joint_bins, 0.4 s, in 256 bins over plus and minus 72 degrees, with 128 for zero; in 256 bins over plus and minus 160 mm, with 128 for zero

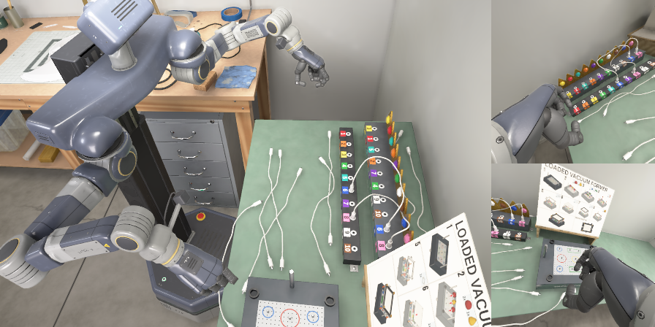R joints 91 87 -69 110 87 -72 34, 443 -349 259, 5 26 -96, 99 -17 0, 17, tips 17 25 106, 17 70 108, 7 43 74, -10 40 66, -21 39 60. L joints 88 80 -64 110 82 -79 33, 441 351 259, 5 -26 -97, -98 -18 0, 17, tips 17 -24 106, 17 -69 107, 6 -44 74, -10 -40 66, -21 -39 60. Torso joints 554. Base. Camera 721 -624 1032, -34 57 -74, 91 40 -11

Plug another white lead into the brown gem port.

128 128 128 128 128 128 128 45 128 128 128 128 128 128 128 128 128 128 128 128 128 128 128 128 128 128 128 128 128 128 46 128 128 128 128 128 128 128 128 128 128 128 128 128 128 128 128 128 128 115
